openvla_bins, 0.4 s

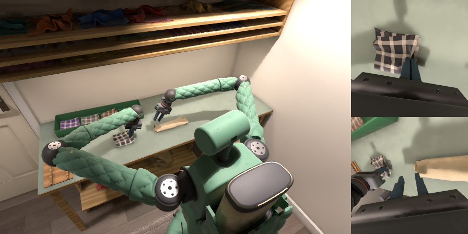R -132 16 1372, -49 77 41, 75 13 64, 29. L -317 123 1349, -31 76 57, 89 2 45, 2. Base. Camera 1045, 4 -74 -68

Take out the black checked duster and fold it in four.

134 125 130 130 132 124 67 130 129 131 123 119 140 0 128 128 128
